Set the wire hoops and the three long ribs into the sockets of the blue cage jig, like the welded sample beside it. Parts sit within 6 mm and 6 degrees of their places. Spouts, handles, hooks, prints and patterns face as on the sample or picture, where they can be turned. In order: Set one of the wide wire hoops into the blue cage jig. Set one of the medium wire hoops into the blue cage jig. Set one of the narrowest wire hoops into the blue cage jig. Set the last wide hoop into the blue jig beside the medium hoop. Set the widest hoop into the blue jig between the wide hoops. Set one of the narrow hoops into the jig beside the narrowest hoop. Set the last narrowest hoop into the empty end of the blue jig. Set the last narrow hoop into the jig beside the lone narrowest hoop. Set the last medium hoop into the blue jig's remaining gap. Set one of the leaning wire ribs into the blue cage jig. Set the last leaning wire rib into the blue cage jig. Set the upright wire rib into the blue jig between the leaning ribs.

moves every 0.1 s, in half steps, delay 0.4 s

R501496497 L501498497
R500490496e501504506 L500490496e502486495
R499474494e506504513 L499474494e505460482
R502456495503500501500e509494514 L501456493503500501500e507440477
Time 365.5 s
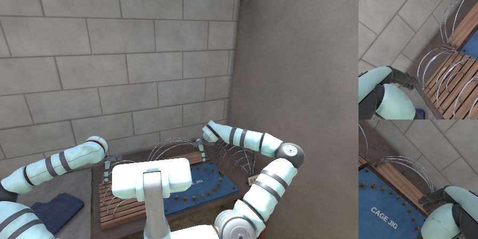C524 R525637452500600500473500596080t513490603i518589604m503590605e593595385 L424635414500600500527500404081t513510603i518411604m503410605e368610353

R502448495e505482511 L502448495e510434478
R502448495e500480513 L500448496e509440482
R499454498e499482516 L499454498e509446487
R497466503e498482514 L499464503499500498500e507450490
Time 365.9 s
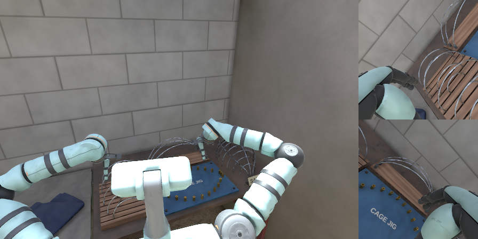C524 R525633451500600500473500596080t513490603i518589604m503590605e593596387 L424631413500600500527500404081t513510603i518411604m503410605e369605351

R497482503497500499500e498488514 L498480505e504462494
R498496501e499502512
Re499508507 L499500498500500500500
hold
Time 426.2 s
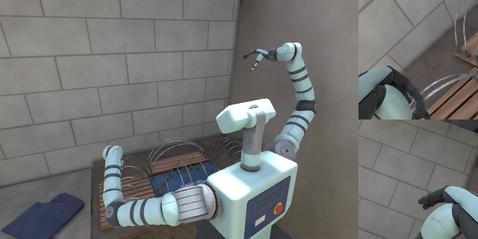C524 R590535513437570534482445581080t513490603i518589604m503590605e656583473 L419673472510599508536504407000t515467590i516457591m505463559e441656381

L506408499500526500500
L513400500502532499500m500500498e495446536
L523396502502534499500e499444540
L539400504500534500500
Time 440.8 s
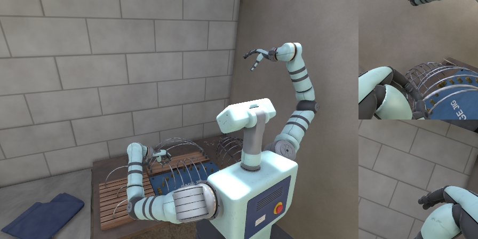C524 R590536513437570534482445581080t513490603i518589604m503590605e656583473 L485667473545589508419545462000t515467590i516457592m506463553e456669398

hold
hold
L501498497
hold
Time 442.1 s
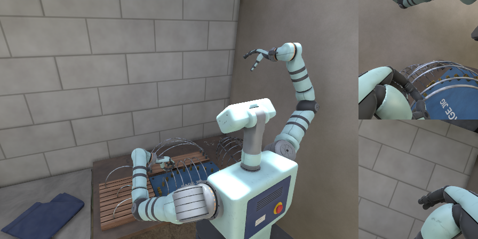C524 R590535513437570534482445581080t513490603i518589604m503590605e656583473 L488678474546589505416545470000t515467590i516457592m506463553e461672400

L498506496
L499508498
L504512498
L504514498
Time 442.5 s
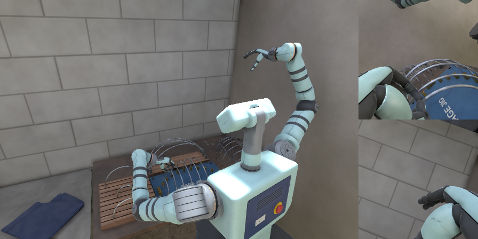C524 R590536513437570534482445581080t513490603i518589604m503590605e656583473 L488679474546589505416545471000t515467590i516457592m506463553e461673400

L501514497
L499512498
L499510498
hold
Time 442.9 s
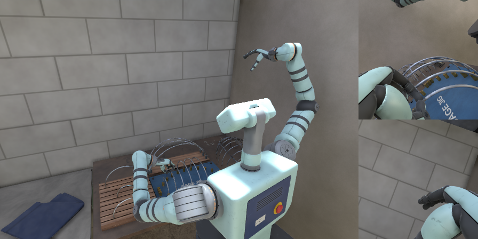C524 R590535513437570534482445581080t513490603i518589604m503590605e656583473 L488682474545589505416545471000t515467590i516457592m506463553e462674400

hold
hold
L501498497t501490494i502509494e506504504
L501500497t500501500i500501500
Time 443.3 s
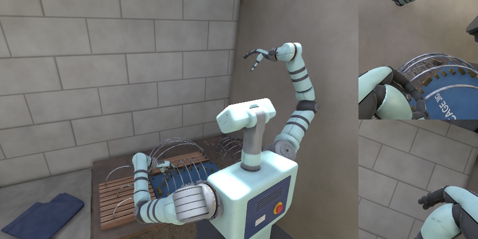C524 R590535513437570534482445581080t513490603i518589604m503590605e656583473 L488685474546589505416545471000t515467590i516457592m506463553e463675399

L498500496i500499500
Lt500502500i500498500
Lt500502500i500498500
Lt500503500i500497500
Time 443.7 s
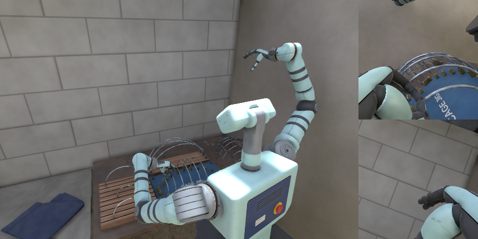C524 R590536513437570534482445581080t513490603i518589604m503590605e656583473 L488685474546589505416545471000t515467590i516456592m506463553e464675400

L499496498t500507500i499492500m500501503
L498490496i499491499m500501506
L496480495t500503501i499495500m500500507
L492474493500496500500m499500505
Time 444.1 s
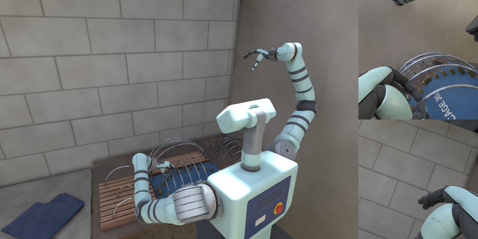C524 R590536513437570534482445581080t513490603i518589604m503590605e656583473 L488686474545589505416545470000t515469590i516454592m506463553e464676400

L484470490499486503500m499500504
L475470489498476505500
L463478486496468506500
L452486483494466507500
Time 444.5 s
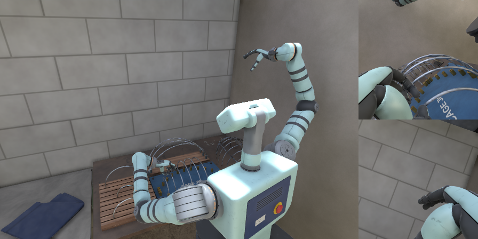C524 R590536513437570534482445581080t513490603i518589604m503590605e656583473 L487683474545589506416545470007t515474590i515446591m506464559e463675400

L450490482494464507500m500499501e488508464
L450492483496464506500
L450494483494464505500
L449494484494464505500
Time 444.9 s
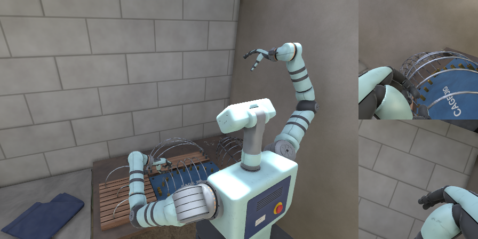C524 R590535513437570534482445581080t513490603i518589604m503590605e656583473 L481678472540591512422540453006t515474591i515447592m505464562e459675394

L449496484494466505500
L450498482494466505500
L450496483492464506500e494502474
L450496483491464504500
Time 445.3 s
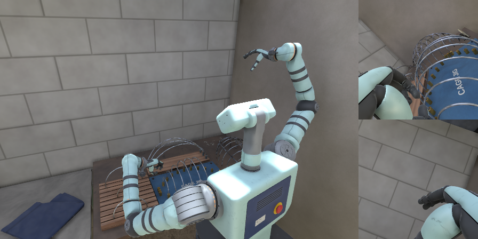C524 R590535513437570534482445581080t513490603i518589604m503590605e656583473 L469677468531593517436534431007t515474591i515447592m505463562e457677385

L449498484493464503500
L450498483493464503500
L451498485492464502500
L449500486492464502500
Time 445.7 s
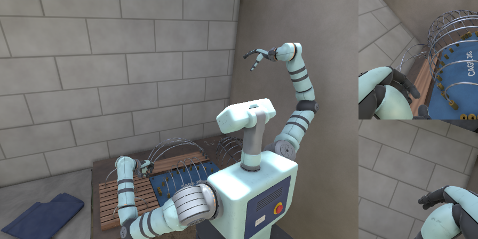C524 R590535513437570534482445581080t513490603i518589604m503590605e656583473 L458677465523595519456528414007t515474591i515447592m505463562e454677378

L449502484492464502500e494498487
L450504483492464502500e498498490
L451508485491464500500e496496491
L452510487491466500500e496496491
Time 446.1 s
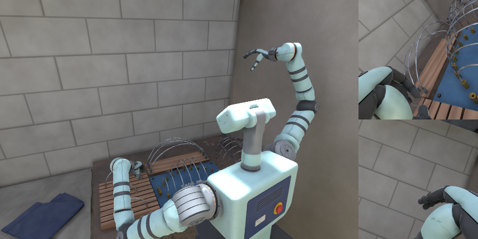C524 R590535513437570534482445581080t513490603i518589604m503590605e656583473 L446677462516597519481521404007t515474591i515447592m505463562e452676373

L456516485491466500500e499500494
L461520487493468499500
L472524491493472499500
L482528495495476498500
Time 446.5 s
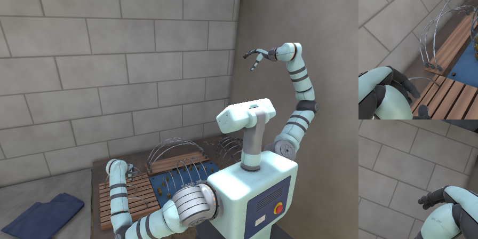C524 R590535513437570534482445581080t513490603i518589604m503590605e656583473 L433680458511598515511514402007t515474591i515447592m505463562e451675369

L492534497497484499500
L497536497
L499528498
L502518499
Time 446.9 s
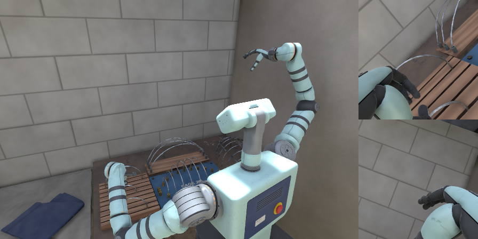C524 R590535513437570534482445581080t513490603i518589604m503590605e656583473 L427685457510599512531509405007t515474591i515447592m505463562e452675368

L501508497
L501500497500498500500
hold
hold
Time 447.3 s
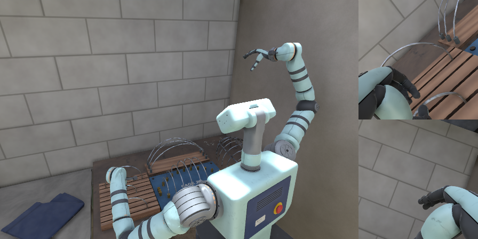C524 R590535513437570534482445581080t513490603i518589604m503590605e656583473 L426692456510599512535508407007t515474591i515447592m505463562e454679367

L500498500498502501500t500498500i500503500
L498500501t500496500i501505500
Li501505500
Lt500497500i501505500
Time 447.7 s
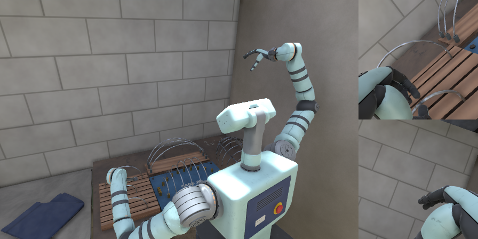C524 R590535513437570534482445581080t513490603i518589604m503590605e656583473 L426693456509599512536508407007t515474591i515447592m505463562e455679367

L501496497t500497500i500505500
Li500505500
Lt500497499i501505499
Lt500498499i500501499
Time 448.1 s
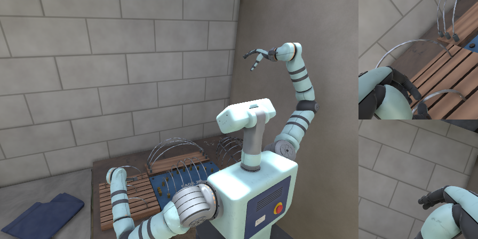C524 R590535513437570534482445581080t513490603i518589604m503590605e656583473 L425693457509599511535507407001t515470591i516451592m505463563e455679367

Lt501493496i502507496m500500499
Lt502486491i503513490m500500497
L501496497t503482487i504518486
L501488497m500500497
L501476497t503482488m500500497
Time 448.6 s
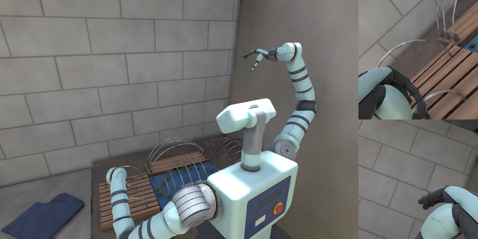C524 R590535513437570534482445581080t513490603i518589604m503590605e656583473 L425693457509599511535507407000t515469591i516455592m505463563e455679367

L501460497i504517487
L502444499500504500500m500500497e482480513
L504428500500512500500e475468518
L510414502500520500500e468456517
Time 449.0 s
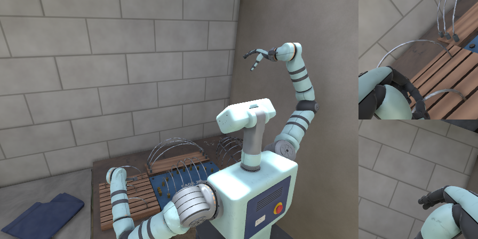C524 R590535513437570534482445581080t513490603i518589604m503590605e656583473 L425692457509599511535507407000t515467590i516456591m505463559e454678367

L520406506502524499500i504517486m500500498e466448522
L533406509502526499500e468446526
L549410515500528500500e473448532
L562418520500528500500m500499498e479452536
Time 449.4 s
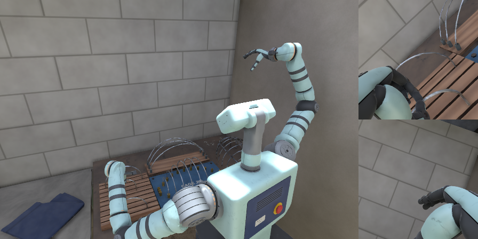C524 R590535513437570534482445581080t513490603i518589604m503590605e656583473 L426681457510599511531507405000t514467590i516457591m505463556e450674369

L572430522500526500500e487458539
L582442526501526497500e493466543
L590452527501528497500e500474548
L592462528502528499500
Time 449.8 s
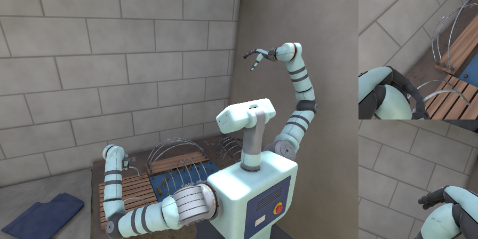C524 R590535513437570534482445581080t513490603i518589604m503590605e656583473 L435659460511599509510508401000t514467590i516457591m505463554e442659377

L596470530502528499500
L596478530501528497500
L596484530501528497500e526494561
L598488531502528499500e532498564
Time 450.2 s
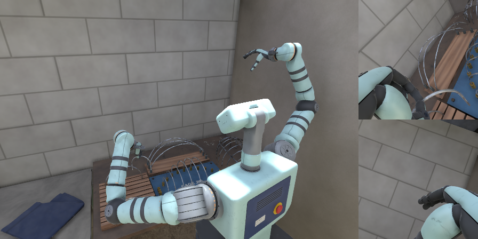C524 R590536513437570534482445581080t513490603i518589604m503590605e656583473 L450649465513599506492507401000t514467590i516457591m505462553e441654384

L598490531502526499500e536498563
L598494530502526499500e539500561
L596496530502526499500e544500561
L595498529501528497500e548498560
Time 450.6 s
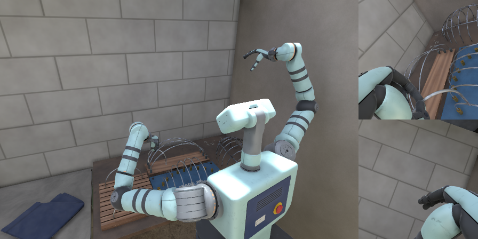C524 R590535513437570534482445581080t513490603i518589604m503590605e656583473 L471644473514599504471508405000t514467590i516457591m505462553e444650396

L597498528501528497500e552498560
L597500528502526499500e557498557
L596502530502526499500e563498555
L596504530502526499500e567498550
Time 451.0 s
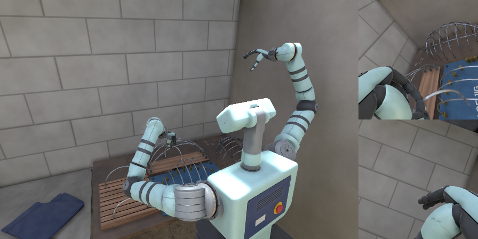C524 R590536513437570534482445581080t513490603i518589604m503590605e656583473 L493643480515599501452508413000t514467590i516457591m505462553e453650410

L595512529502526499500e567498544
L594516527502526499500e555484538
L592522528502528499500e544472533
L588530528502528499500e542466529
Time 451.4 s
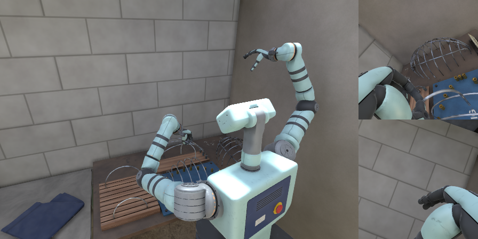C524 R590535513437570534482445581080t513490603i518589604m503590605e656583473 L517644489515599498433509426000t514467590i516457591m505462553e469648425

L582542526501526497500e548472526
L578552526503526497500e559492523
L567564522504526498500e570514518
L556576516502524499500e565516512
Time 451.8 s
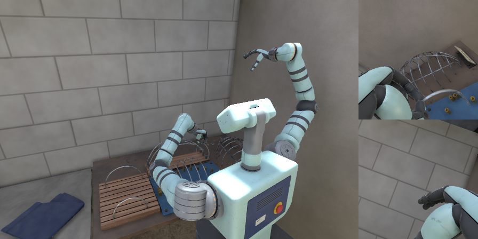C524 R590536513437570534482445581080t513490603i518589604m503590605e656583473 L536648495514599495420509440000t514467590i516457591m505462553e477644432

L537582509502516499500e538508506
L520580504502510499500e516506501
L504570500e506510499
L499556498e503510497
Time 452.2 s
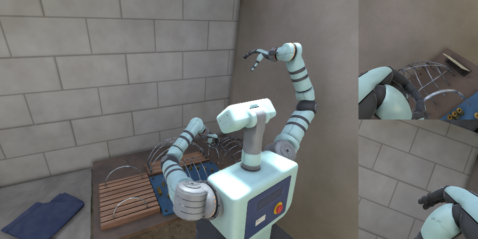C524 R590536513437570534482445581080t513490603i518589604m503590605e656583473 L555662502514599492409509460000t514467590i516457591m505462553e494643438

L497538497e501506497
L498522496e502504499
L501510497
hold
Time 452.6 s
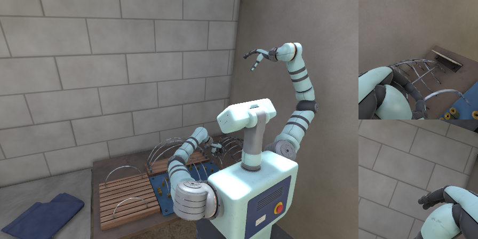C524 R590536513437570534482445581080t513490603i518589604m503590605e656583473 L559678503513599491406510466000t514467590i516457591m505462553e496644438

L498496496
hold
hold
L498502496503498501500
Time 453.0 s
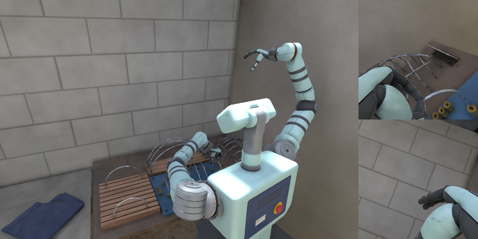C524 R590536513437570534482445581080t513490603i518589604m503590605e656583473 L559685503514599491406510466000t514467590i516457591m505462553e496645438

L500506496
L500506496503498501500
L500506496t504482488
L498504496
